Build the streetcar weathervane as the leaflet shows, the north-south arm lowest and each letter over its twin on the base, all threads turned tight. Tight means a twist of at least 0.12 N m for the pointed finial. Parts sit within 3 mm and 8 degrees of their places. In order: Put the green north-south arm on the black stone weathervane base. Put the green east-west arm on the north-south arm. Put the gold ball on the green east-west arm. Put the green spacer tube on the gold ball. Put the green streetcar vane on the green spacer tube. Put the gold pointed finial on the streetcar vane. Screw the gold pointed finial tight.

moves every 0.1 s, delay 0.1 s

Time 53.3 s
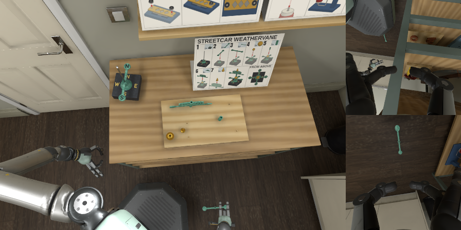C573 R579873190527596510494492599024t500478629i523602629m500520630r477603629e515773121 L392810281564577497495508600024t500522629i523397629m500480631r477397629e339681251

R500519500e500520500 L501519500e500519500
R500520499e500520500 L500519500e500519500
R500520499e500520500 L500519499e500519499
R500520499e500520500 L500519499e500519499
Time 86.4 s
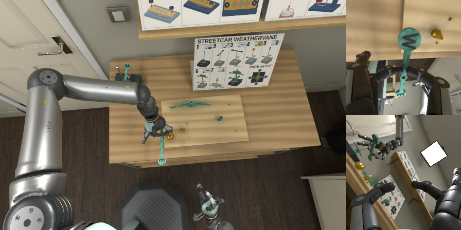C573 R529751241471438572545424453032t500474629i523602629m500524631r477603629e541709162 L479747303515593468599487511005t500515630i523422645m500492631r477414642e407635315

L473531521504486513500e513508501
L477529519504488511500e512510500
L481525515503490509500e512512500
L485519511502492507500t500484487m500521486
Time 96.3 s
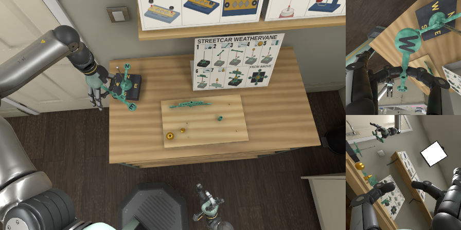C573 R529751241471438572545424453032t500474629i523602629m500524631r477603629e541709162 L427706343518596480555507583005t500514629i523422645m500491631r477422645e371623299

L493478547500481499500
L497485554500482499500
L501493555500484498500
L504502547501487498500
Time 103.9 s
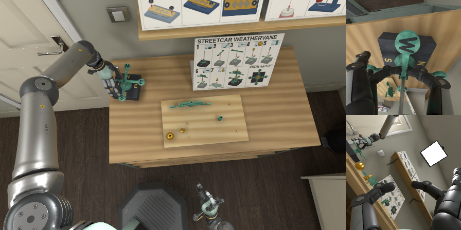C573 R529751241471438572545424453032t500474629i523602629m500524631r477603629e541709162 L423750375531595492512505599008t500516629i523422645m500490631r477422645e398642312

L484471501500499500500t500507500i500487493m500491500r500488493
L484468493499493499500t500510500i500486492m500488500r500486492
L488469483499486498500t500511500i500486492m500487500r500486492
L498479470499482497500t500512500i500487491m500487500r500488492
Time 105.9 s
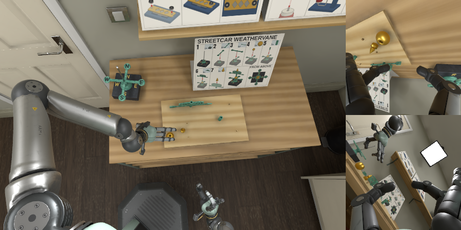C573 R529751241471438573545424453032t500474629i523602629m500524631r477603629e541709162 L476746309526585546407510536055t500537634i523398629m500464636r477402633e396644311

L529522480505499497500r500496496e543526500
L519521491504498498500e530519498
L510518498502497499500
L503510501501498499500
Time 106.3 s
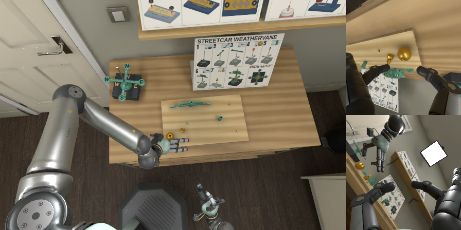C573 R530751241471438573545424453032t500474629i523602629m500524631r477603629e541709162 L490755300529580553407511535055t500537634i523398629m500464636r477402633e415655311

L500503500
L500499500r500496496
hold
hold
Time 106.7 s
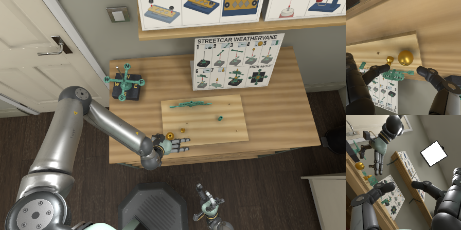C573 R529751241471438572545424453032t500474629i523602629m500524631r477603629e540709163 L491758301529579554406511533055t500537634i523398629m500464636r477403634e418657311

hold
L499500500
L498500501r500496496
hold
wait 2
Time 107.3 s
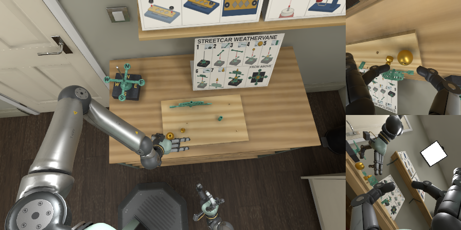C573 R529751241471438572545424453032t500474629i523602629m500524631r477603629e540709163 L490758301529579554406512533055t500537634i523398629m500464636r477403634e418656311

L502506502r500496497
L504513506
L505517508
L504518507r500496496
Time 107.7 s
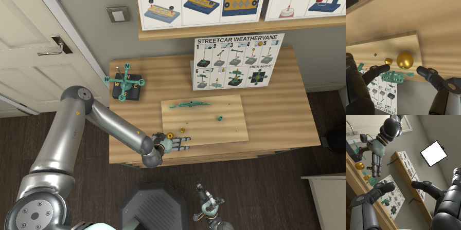C573 R529751241471438572545424453032t500474629i523602629m500524631r477603629e540709163 L492762303529579554406511533055t500537634i523398629m500464636r477401633e420657311

L502514506r500496497
L501509503e508501500
L500504501e505500500
Le502500500
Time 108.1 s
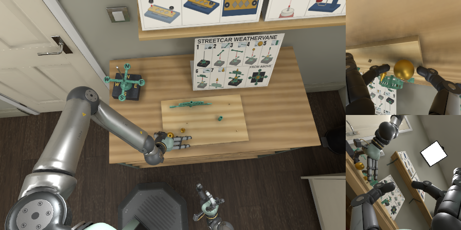C573 R529751241471438572545424453032t500474629i523602629m500524631r477603629e541709162 L493767306529579554406511533055t500537634i523398629m500464636r477398630e424658311

hold
L500500500499500500500t500501501
hold
hold
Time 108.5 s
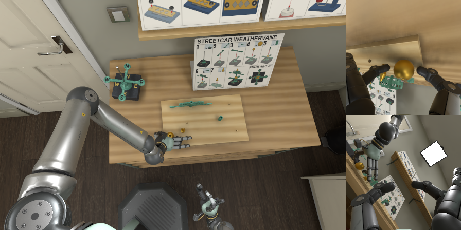C573 R529751241471438572545424453032t500474629i523602629m500524631r477603629e540709163 L493767306528580554406511533055t500537633i523398629m500464636r477397629e424658311

L500500499t500499499m500502498
Lt500495496m500505495
hold
Lm500504497
L500499499t500498498m500504499
Lm500505500
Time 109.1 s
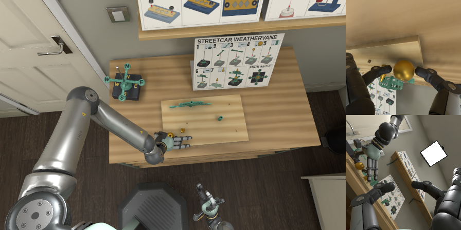C573 R529751241471438572545424453032t500474629i523602629m500524631r477603629e540709163 L493768306529580553406511533047t500533630i523398629m500469631r477397629e424658311

Lt500499500m500505500
L500499499t500498501m500505500
Lt500496500m500505499
Lt500493500m500505500
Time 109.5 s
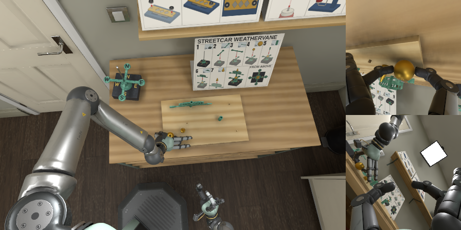C573 R529751241471438572545424453032t500474629i523602629m500524631r477603629e540709162 L493768306529580553406511533039t500531629i523398629m500475631r477397629e424658311

Lm500501500
Lt500497499i500501501m500505498r500502501
Lt500495497i500504503m500512494r500506505
Lt500492496i500506505m500517491r500506505
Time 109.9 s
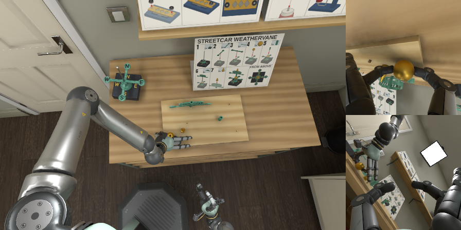C573 R529751241471438572545424453032t500474629i523602629m500524631r477603629e540709162 L493768306529580553406511533035t500528629i523398630m500475631r477399630e424658311

Li500506505m500516492r500506505
L500497499t500490497i500506505m500515494r500506505
L499494499i500506505r500507505
L499489499i500507505r500507504
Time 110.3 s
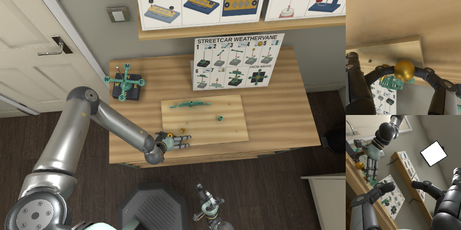C573 R529751241471438572545424453032t500474629i523602629m500524631r477603629e540709162 L493767306529580553406511533034t500528629i523405635m500477630r477405636e424658311

L500486499i500506504r500507504
L500484499t500491496r500507504
L500483499i500504502r500507504
L499485500i500504502r500507504
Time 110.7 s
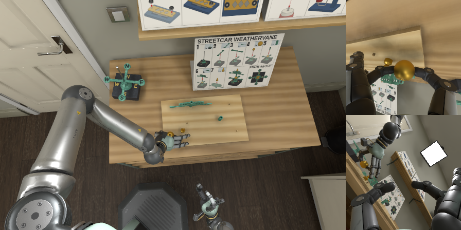C573 R529751241471438572545424453032t500474629i523602629m500524631r477603629e540709162 L493761306529580553406512533034t500528629i523411640m500477630r477414641e420656312

L499489499i500505503r500507503
L499494499i500505503r500505503
hold
hold
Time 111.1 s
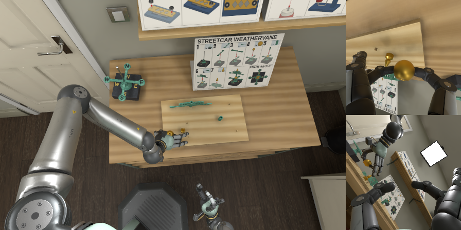C573 R529751241471438572545424453032t500474629i523602629m500524631r477603629e540709162 L493758306529580553406512533033t500528629i523417643m500477631r477421644e418655312

hold
L496488503501500500500e496493502
L490477510501502500500
L481475522502506500500
L472478532502510499500e446467498
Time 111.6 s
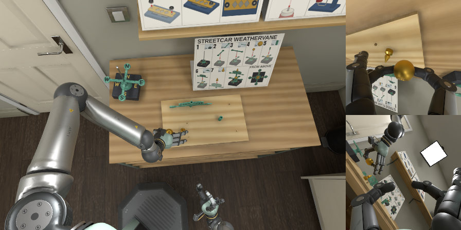C573 R530751241471438572545424453032t500474629i523602629m500524631r477603629e540709163 L492754307529579554407511534033t500528629i523418644m500477631r477422645e414652313

L466480540502513499500e426478485
L461479547503513499500e424485475
L460475548502509499500e438481474
L463471546499503500500
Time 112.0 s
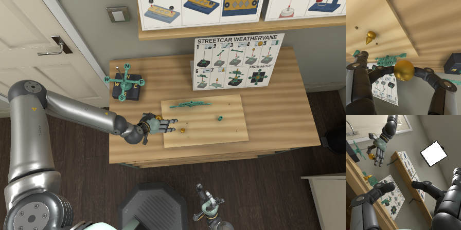C573 R529751241471438572545424453032t500474629i523602629m500524631r477603629e541709162 L477745325538578550414510550033t500528629i523418644m500477631r477422645e387641308

L469464540496493502500
L474457535494483503500
L476453532494475503500
L476453532494471503500
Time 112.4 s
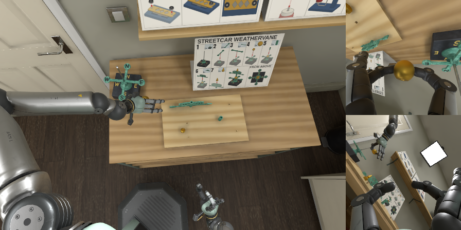C573 R529751241471438572545424453032t500474629i523602629m500524631r477603629e541709163 L463730344532581549410511542033t500528629i523418644m500477631r477422645e372633300

L474455535496469502500
L472457538497468501500
L469461540499468501500e522484514
L467466540500469502500e523483513
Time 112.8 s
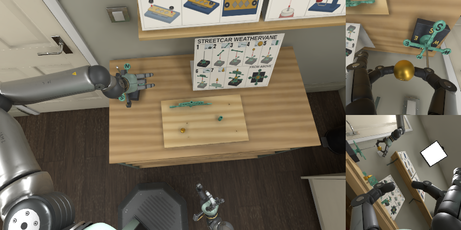C573 R529751241471438572545424453032t500474629i523602629m500524631r477603629e541709162 L451711360508585552401511498033t500528629i523418644m500477631r477422645e375628302

L467475535501472502500
L469487526501477502500
L475499515501484501500
L483506505501490501500
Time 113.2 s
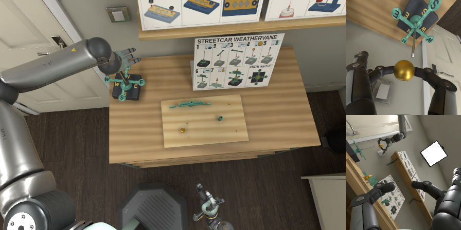C573 R529751241471438573545424453032t500474629i523602629m500524631r477603629e541709162 L436700375486585551409510459033t500528629i523418644m500477631r477422645e381623306

L491505499
hold
hold
hold
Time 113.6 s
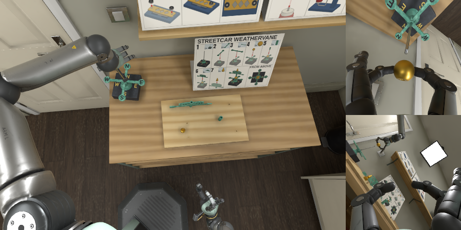C573 R529751241471438572545424453032t500474629i523602629m500524631r477603629e541709162 L431702376481584550413510451033t500528629i523418644m500477631r477422645e382624306

hold
hold
hold
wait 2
L501504498504500501500
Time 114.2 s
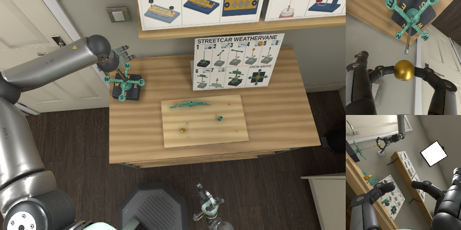C573 R529751241471438572545424453032t500474629i523602629m500524631r477603629e541709162 L431703376481584551413509452033t500528629i523418644m500477631r477422645e382624306

L501509498507500502500
L500510498505500502500
L500507499
L500503499
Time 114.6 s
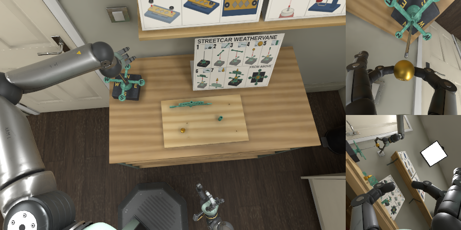C573 R529751241471438572545424453032t500474629i523602629m500524631r477603629e541709162 L431706376479580556413510452033t500528629i523418644m500477631r477422645e382625307

hold
hold
hold
L500499498
L500501498
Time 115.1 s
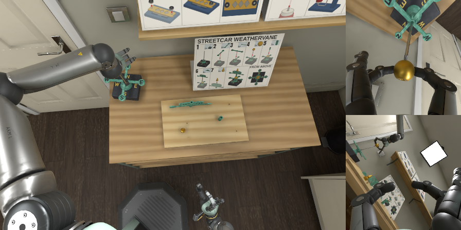C573 R529751241471438572545424453032t500474629i523602629m500524631r477603629e541709162 L431707377479580556413511452033t500528629i523418644m500477631r477422645e383626307

L500502498
L500503498
L500503498
L500503499
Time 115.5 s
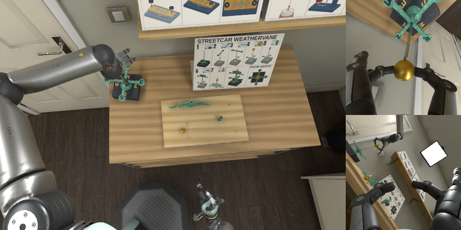C573 R529751241471438573545424453032t500474629i523602629m500524631r477603629e541709162 L431709377479580556413510452033t500528629i523418644m500477631r477422645e383626307

L500504498
L500504498
L500503498
L500501498
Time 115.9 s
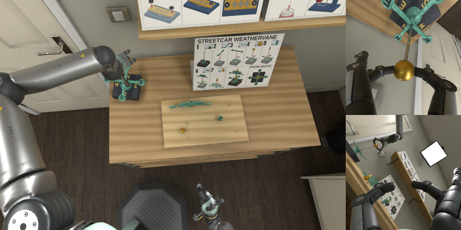C573 R529751241471438573545424453032t500474629i523602629m500524631r477603629e541709162 L431711377479580556413511452033t500528629i523418644m500477631r477422645e383627307

hold
hold
L500501498
L500504498
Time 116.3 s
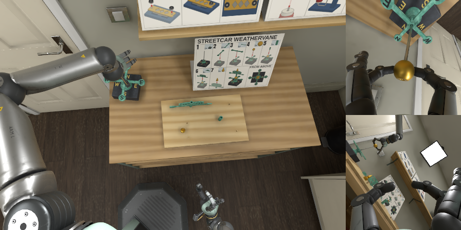C573 R529751241471438572545424453032t500474629i523602629m500524631r477603629e541709162 L431711377479580556413511452033t500528629i523418644m500476631r477422645e383627307

L500510498
L500515498
L500520498
L500526498
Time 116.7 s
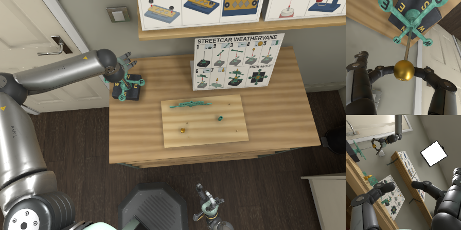C573 R529751241471438573545424453032t500474629i523602629m500524631r477603629e541709162 L431716377479580556413510452033t500528629i523418644m500476631r477422645e384628307

L500529498
L500531498
L500531498
L500531498
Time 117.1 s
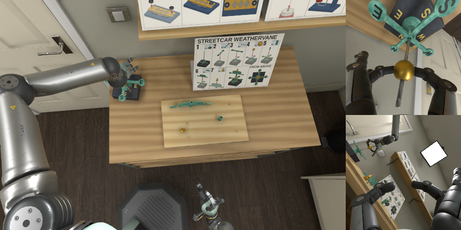C573 R529751241471438573545424453032t500474629i523602629m500524631r477603629e541709162 L431729377479580556413510452033t500528629i523418644m500476631r477422645e387632309

L500527498
L500523498
L500517498
L500511498
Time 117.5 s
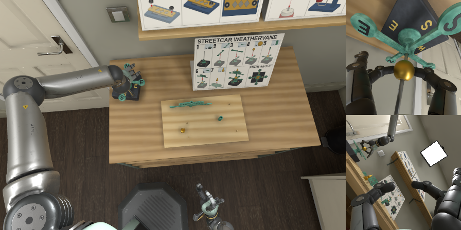C573 R529751241471438573545424453032t500474629i523602629m500524631r477603629e541709162 L431742377479580556413510452033t500528629i523418644m500476631r477422645e391637310

L500506498
hold
L500499498500499500500
hold
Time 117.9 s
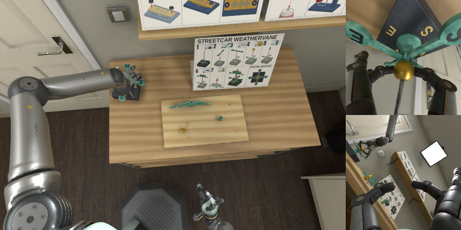C573 R529751241471438573545424453032t500474629i523602629m500524631r477603629e541709162 L431746377479580556413510452033t500528629i523418644m500476631r477422645e392639310

hold
L500498499t500496499m500508497
Lt500499500m500501500
Lt500501500m500499500
